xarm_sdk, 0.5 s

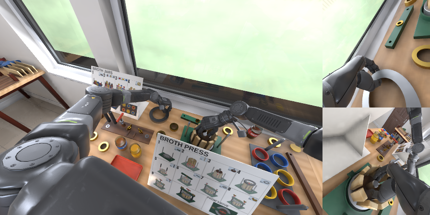R 455 -34 108, -2 -1 -100, -35 94 -1, 31, tips 15 23 124, 24 69 125, 7 70 125, -10 40 66, -21 39 59. L 579 262 16, 0 0 -100, -83 56 0, 15, tips 15 -33 124, 24 -64 125, 6 -64 125, -10 -40 63, -21 -39 56. Base. Head 27 48. Camera 65 38 686, 59 30 -75, 46 -89 0
right.set_servo_cartesian([454.7, -33.8, 107.9, -179.7, -1.3, -159.5])
right.set_gripper_position(277)
right.move_thumb(14.7, 23.5, 124.0)
right.move_index(23.5, 69.4, 125.2)
right.move_middle(6.7, 70.0, 124.8)
right.move_ring(-9.8, 40.3, 65.8)
right.move_little(-21.4, 38.9, 59.4)
left.set_servo_cartesian([579.1, 261.6, 15.8, 179.8, -0.1, -123.8])
left.set_gripper_position(137)
left.move_thumb(15.4, -33.2, 124.0)
left.move_index(23.9, -63.6, 125.0)
left.move_middle(5.7, -63.8, 125.2)
left.move_ring(-9.6, -40.2, 62.8)
left.move_little(-20.5, -39.0, 56.4)
base.move(0.0, 0.0, 0.0)
head.move(27.2, 48.1)

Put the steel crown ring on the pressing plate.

right.set_servo_cartesian([455.4, -50.1, 193.3, -180.1, -1.3, -160.8])
right.set_gripper_position(272)
right.move_thumb(14.9, 23.5, 123.9)
right.move_index(23.4, 69.1, 125.3)
right.move_middle(6.8, 70.0, 124.8)
right.move_little(-20.9, 38.9, 59.2)
left.set_servo_cartesian([571.7, 206.2, 119.3, 179.5, 0.0, -123.0])
left.set_gripper_position(9)
left.move_thumb(17.2, -51.4, 117.7)
left.move_index(22.7, -55.1, 122.4)
left.move_middle(5.4, -54.5, 121.6)
left.move_ring(-10.0, -40.7, 57.5)
left.move_little(-20.5, -39.8, 52.7)
base.move(0.1, 0.1, 0.0)
